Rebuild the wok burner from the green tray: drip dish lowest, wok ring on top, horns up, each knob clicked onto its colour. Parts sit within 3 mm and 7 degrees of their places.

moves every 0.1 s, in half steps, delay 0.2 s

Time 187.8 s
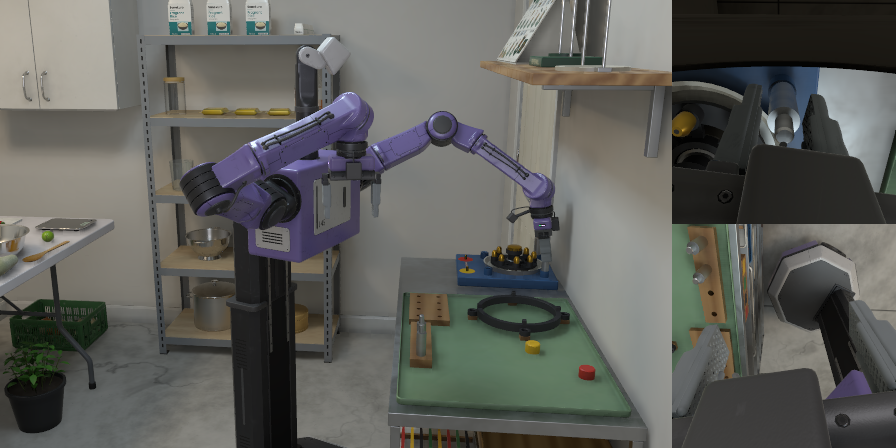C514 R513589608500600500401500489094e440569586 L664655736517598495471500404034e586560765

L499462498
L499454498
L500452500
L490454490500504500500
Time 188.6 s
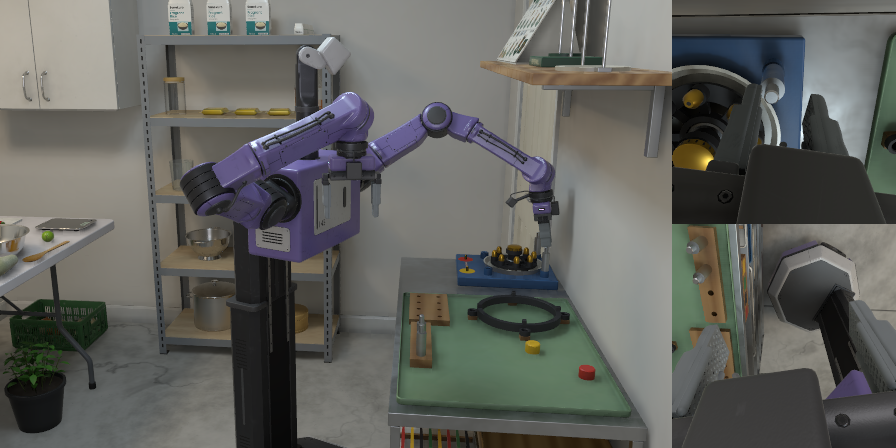C514 R513589608500600500401500489094e440569586 L661641733517598494467500405037e582554766

L411484401498532497500e469460483
L410488399498534497500e472466481
L411490401499536498500e476472480
L411492401499538498500
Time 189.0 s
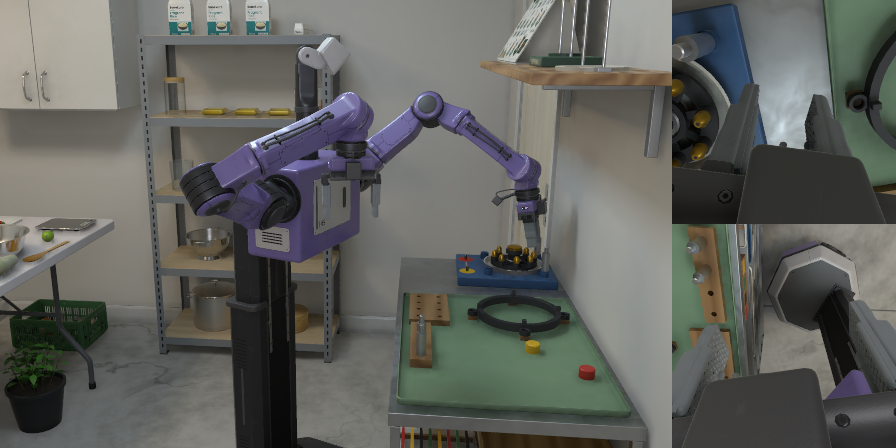C514 R513589608500600500401500489094e440569586 L646638716518598490451500413038e576546764

L410492399496540498500
L409494398496542498500
L410494399496544498500
L410498399496544498500
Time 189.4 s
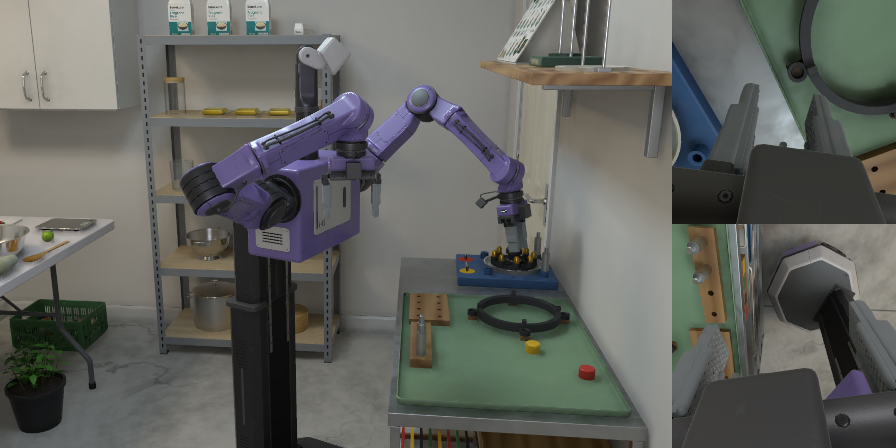C514 R513589608500600500401500489094e440569586 L630636698517597485432500427038e572541760

L411500401496544498500e498500472
L409502402494544499500
L409502402494544499500
L408504401494542499500
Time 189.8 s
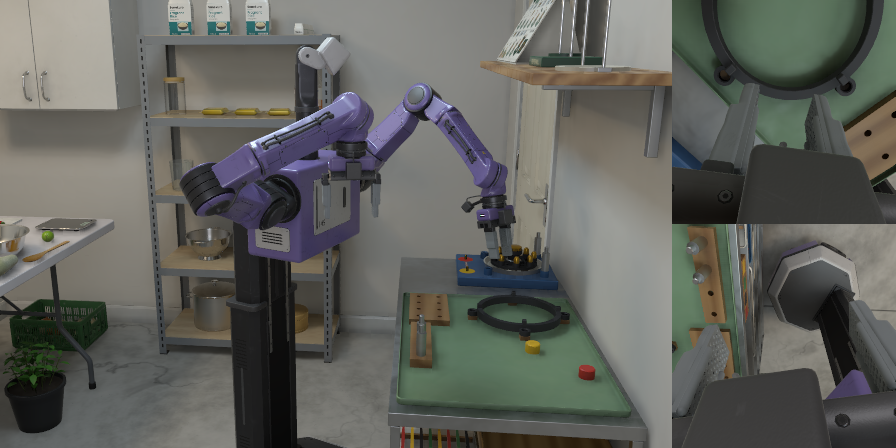C514 R513589608500600500401500489094e440569586 L613636680514597479415501448038e570539754

L408508401494542499500
L408510401494542499500
L408512401493542500500
L408512401493542500500
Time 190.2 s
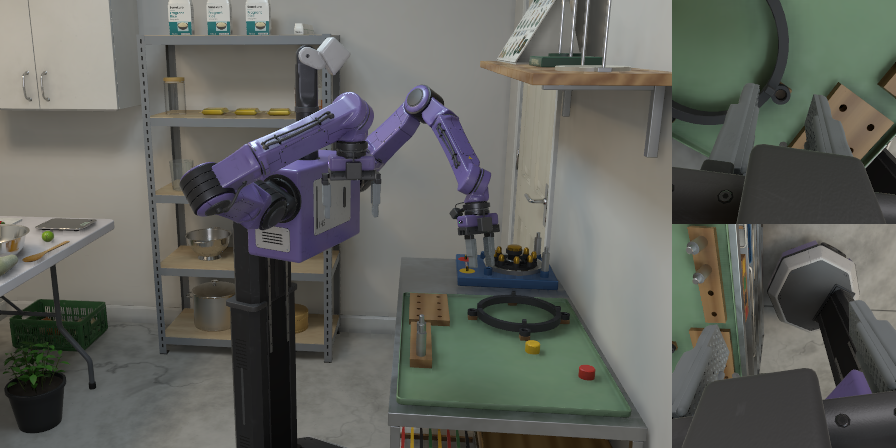C514 R513589608500600500401500489094e440569586 L597637662508596473404501473038e569540746

L409514402494540502500e505534438
L409516402496538501500e503538434
L409518402496536501500
L411518401496534501500
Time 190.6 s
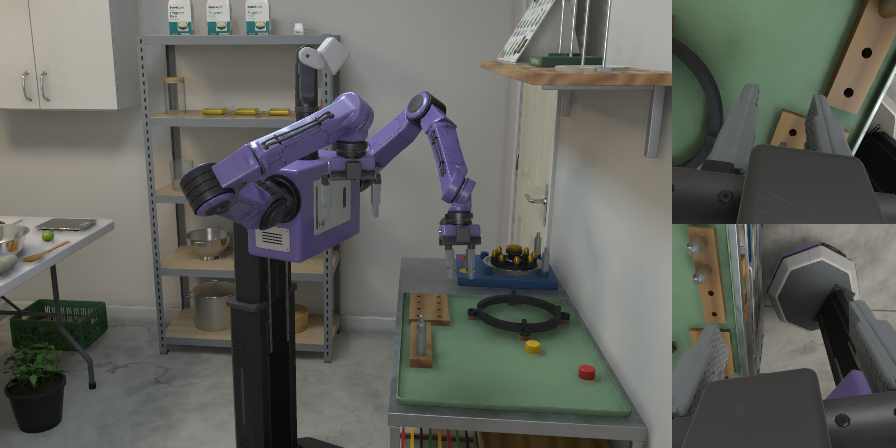C514 R513589608500600500401500489094e440569586 L580639645500595469400500498038e569544735

L413520404496532501500
L420520414496528501500
L431518426496522501500
L448514444496514501500
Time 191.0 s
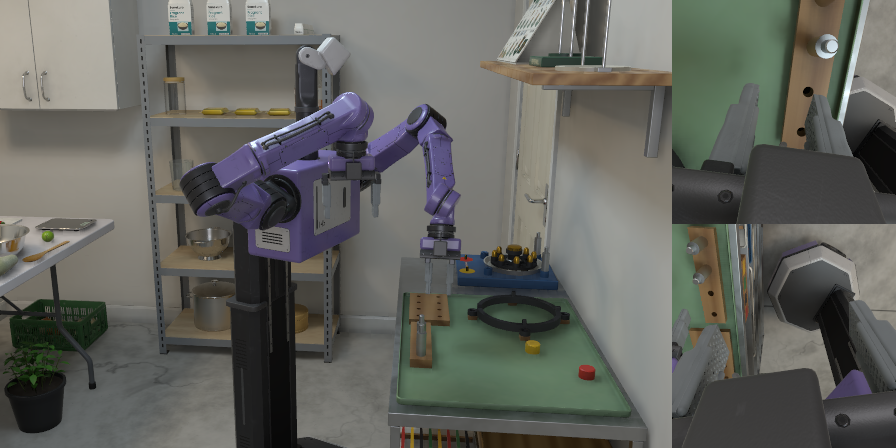C514 R513589608500600500401500489094e440569586 L566642629494595469401500517038e568552721

L466510463497508500500
L481506479497504500500
hold
L498500497
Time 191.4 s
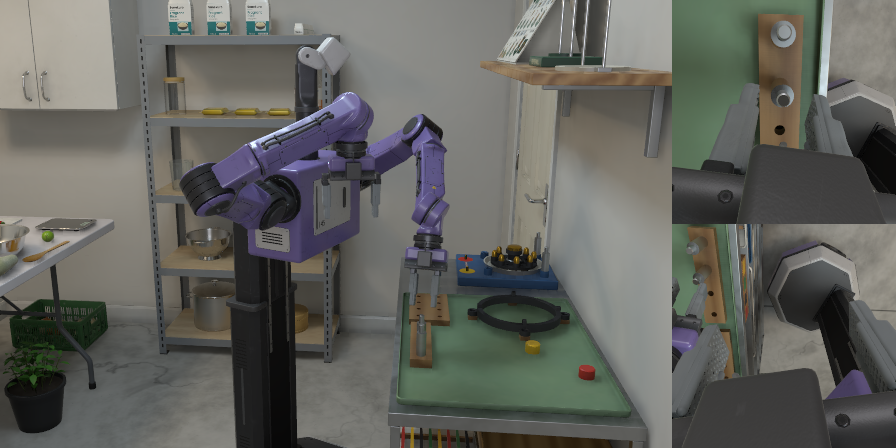C514 R513589608500600500401500489094e440569586 L555645618490594468404500528038e564558712

hold
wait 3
L503500500
hold
hold
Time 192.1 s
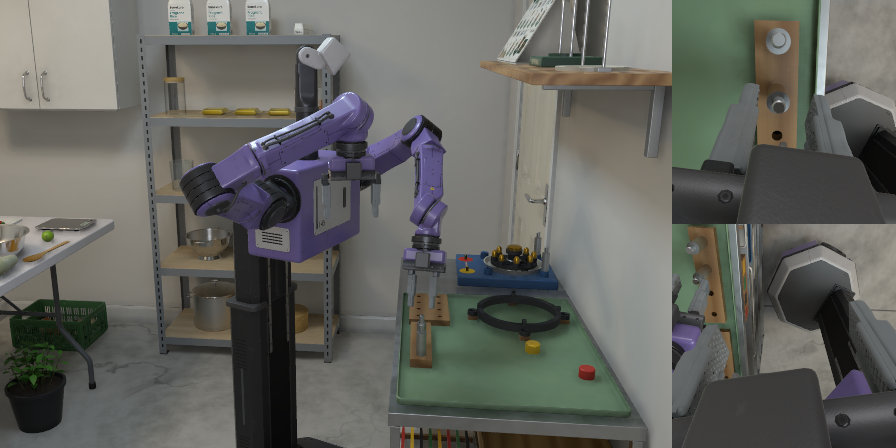C514 R513589608500600500401500489094e440569586 L554646617490594467404500529038e563558711

hold
L501514502501502502500
L501530502
L501546502
L500552500
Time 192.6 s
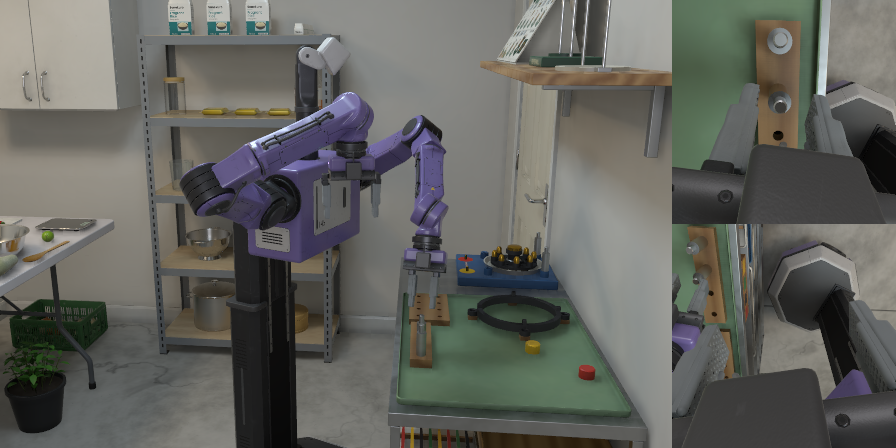C514 R513589608500600500401500489094e440569586 L554646617490594467404500529038e564559711

L500556500
L500552500
L501536502
L501518502
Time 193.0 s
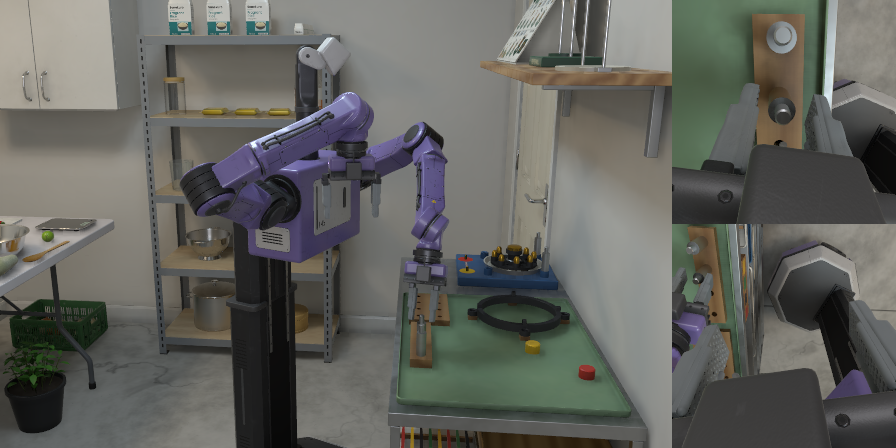C514 R513589608500600500401500489094e440569586 L555655617489594468404499529038e564563709

Le506506501
hold
hold
L500500500500500500462
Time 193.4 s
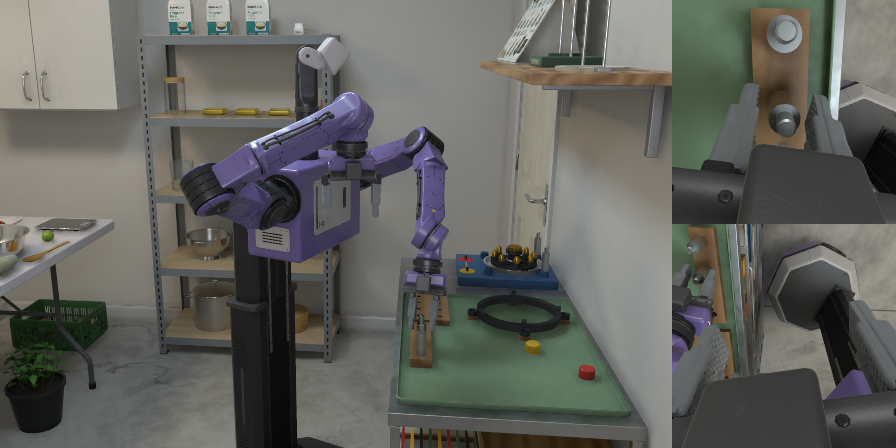C514 R513589608500600500401500489094e440569586 L555660617489594468404499529038e564566708

hold
hold
hold
hold
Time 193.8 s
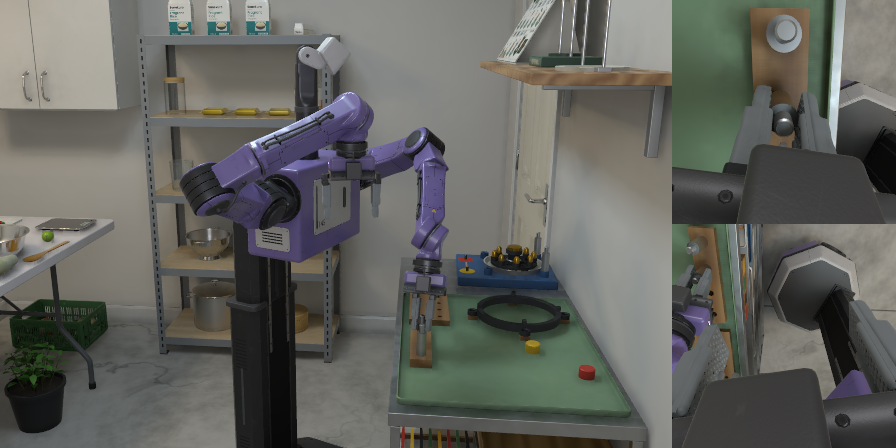C514 R513589608500600500401500489094e440569586 L555660617489594468404499529021e565566708

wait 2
L500490500
L500478500
L500464500
L502456503500498500500
L514456524500492500500
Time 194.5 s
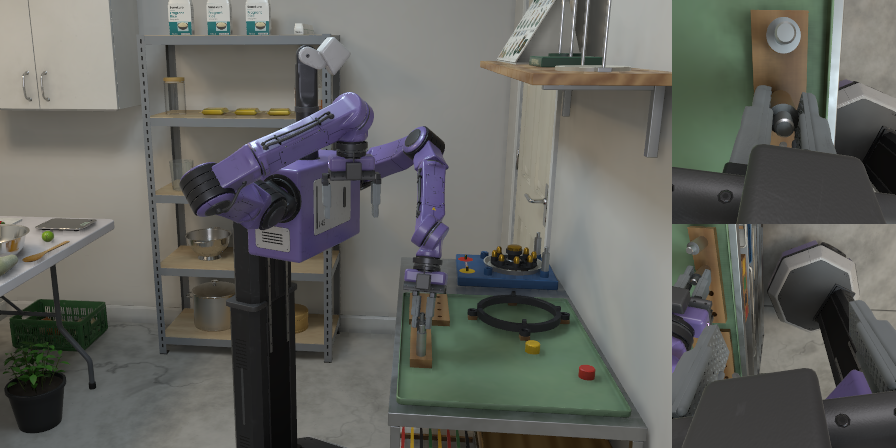C514 R513589608500600500401500489094e440569586 L555658617489594468404499529021e565566708

L531458547500482500500
L548466576500472500500
L562472596500466500500
L567478607500462500500
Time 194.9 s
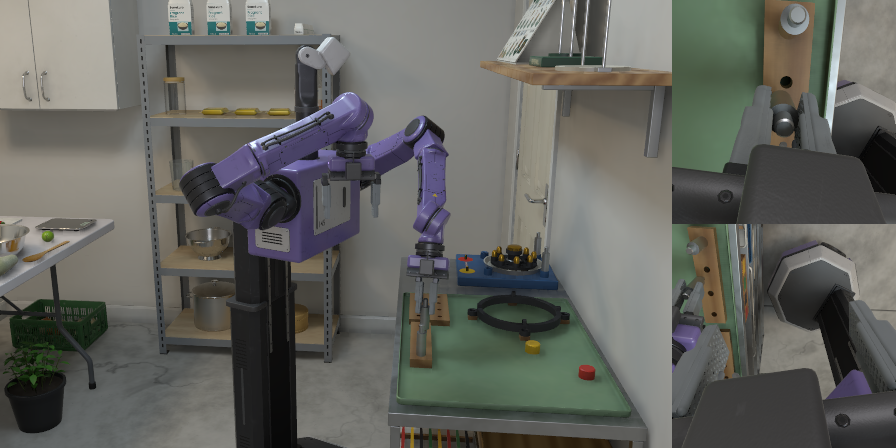C514 R513589607500600500401500489094e440569586 L558650622492594467403500523021e565559712

L567480609500460500500e498438577
L566482608503458500500
L562484606503456500500
L560486602503456500500
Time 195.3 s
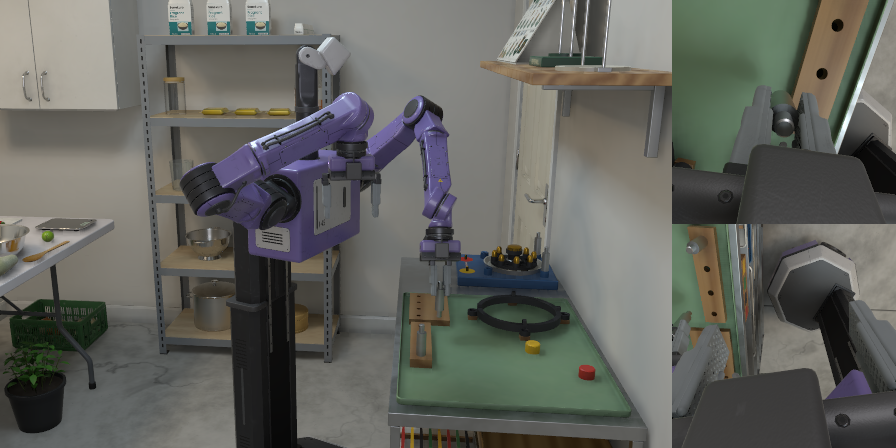C514 R513589608500600500401500489094e440569586 L570646641500594465400500499021e566546726

L556488597500456500500
L555488596500456500500
L552490595502456499500
L551490594502456499500
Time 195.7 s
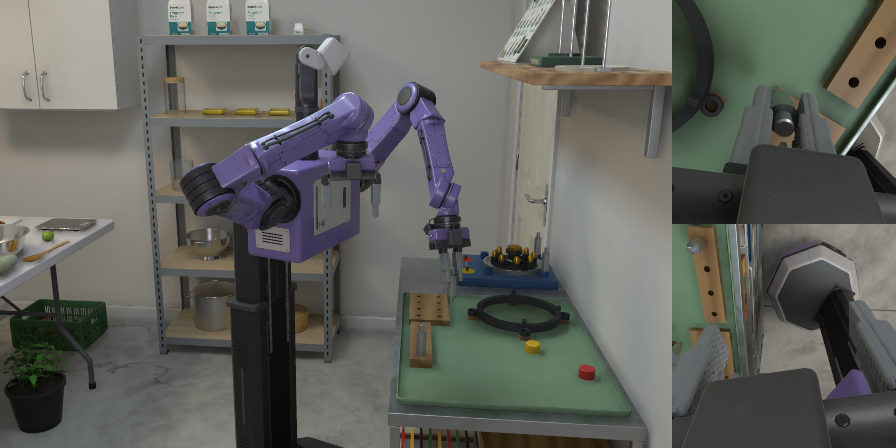C514 R513589608500600500401500489094e440569586 L581644658509594466404499472021e562537737

L548492593502456499500
L547492592500456500500
L544494591500456500500
L544494591501456502500
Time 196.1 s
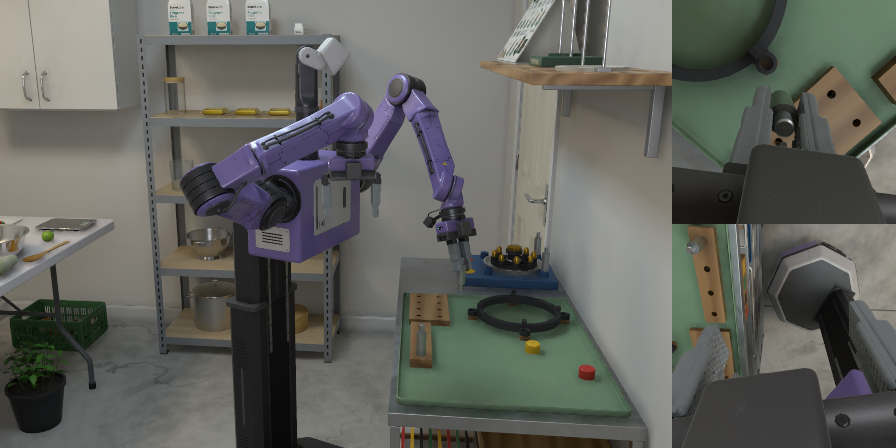C514 R513589608500600500401500489094e440569586 L590642675518594470415500447021e556531744

L543494589503456500500
L542492591502456499500
L542492591502456499500e477486519
L540492592502456499500
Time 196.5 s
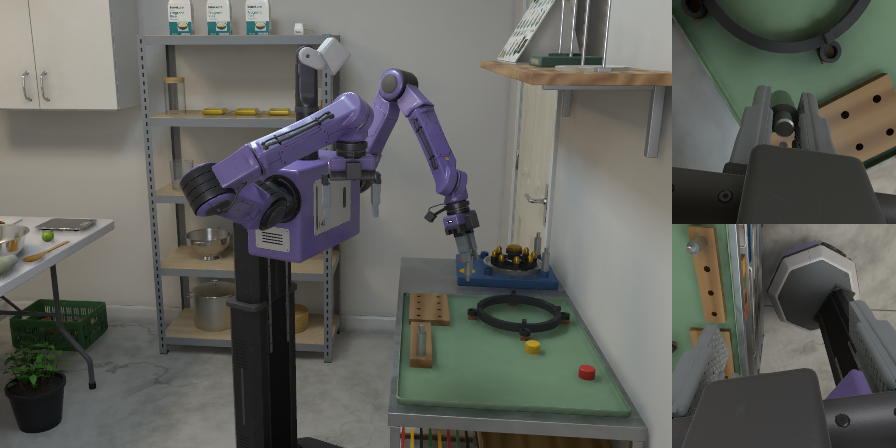C514 R513589608500600500401500489094e440569586 L598641691525594476433499426021e551527749

L538494593500456500500
L538492593500456500500
L537492594500456500500
L537492594503456500500
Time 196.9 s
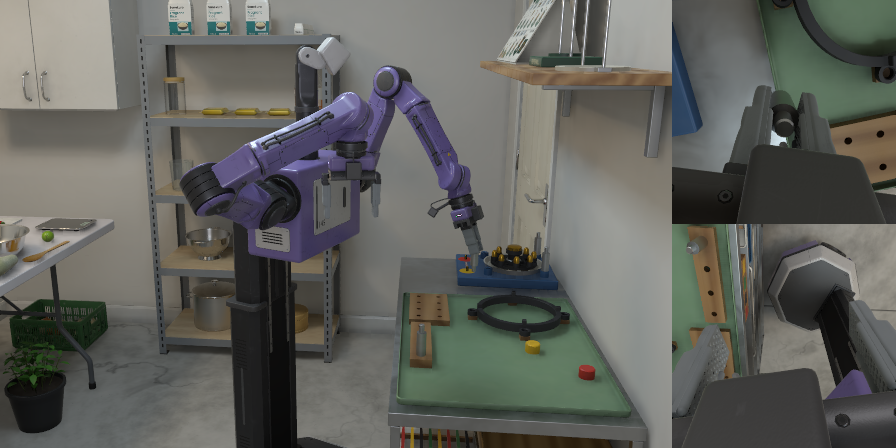C514 R513589608500600500401500489094e440569586 L605640708530594484455499411021e547525753

L535492595502458499500
L536492597502458499500
L534492601502456499500
L535492602500456500500
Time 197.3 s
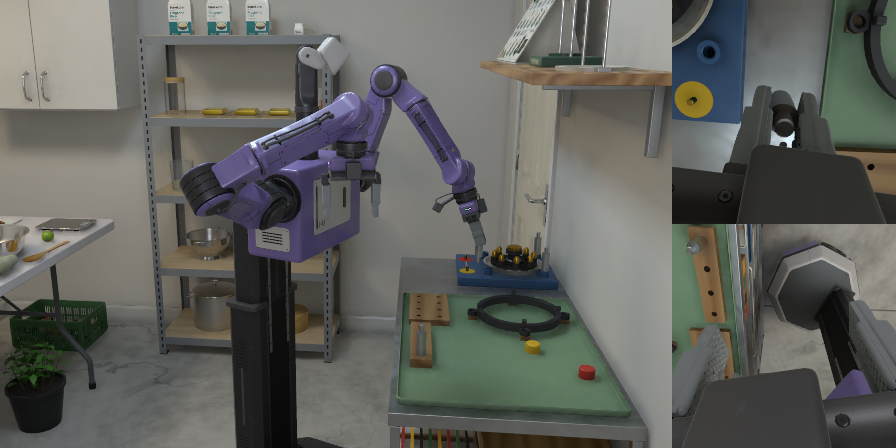C514 R513589608500600500401500489094e440569586 L612638725533594493481499402021e544524755

L535492605500456500500
L534492608500456500500
L533492614503456500500
L534492618503456500500e518506519
